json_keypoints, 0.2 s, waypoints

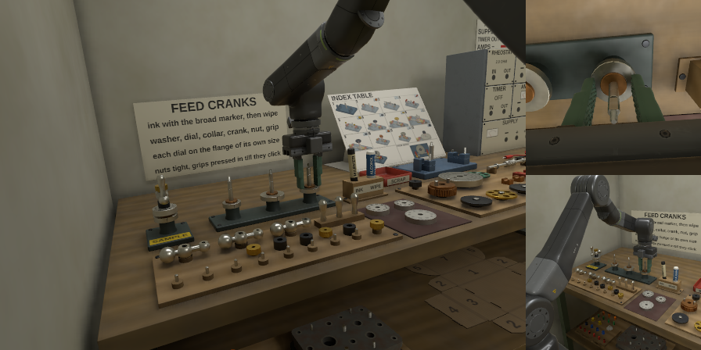R 716 55 922, 0 0 -100, 3 -100 0, 37. Camera 19 415 1129, 92 -32 -22, -35 -93 -8
{"arm": {"points": [715.9, 54.5, 1042.0, 715.1, 82.8, 922.0, 716.6, 26.3, 922.0]}}

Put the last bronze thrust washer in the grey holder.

{"arm": {"points": [716.6, 53.9, 1058.0, 715.8, 84.8, 938.1, 717.4, 23.3, 938.0]}}
